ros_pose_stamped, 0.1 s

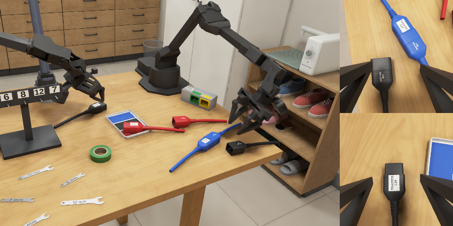R 177 121 63, -17 50 -85, 95 32 0, 60. L 548 440 81, -13 -45 -89, -96 27 1, 60. Camera 1174 -227 619, -72 48 -50, 51 86 8
right_pose: {position: {x: 0.1770, y: 0.1213, z: 0.0631}, orientation: {x: -0.563, y: -0.779, z: -0.160, w: 0.225}}
right_gripper: {position: 0.0600}
left_pose: {position: {x: 0.5485, y: 0.4398, z: 0.0807}, orientation: {x: 0.588, y: -0.773, z: 0.141, w: 0.194}}
left_gripper: {position: 0.0601}

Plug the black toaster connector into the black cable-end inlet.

right_pose: {position: {x: 0.1770, y: 0.1211, z: 0.0630}, orientation: {x: -0.563, y: -0.779, z: -0.160, w: 0.225}}
left_pose: {position: {x: 0.5646, y: 0.4525, z: 0.0692}, orientation: {x: 0.627, y: -0.738, z: 0.159, w: 0.193}}
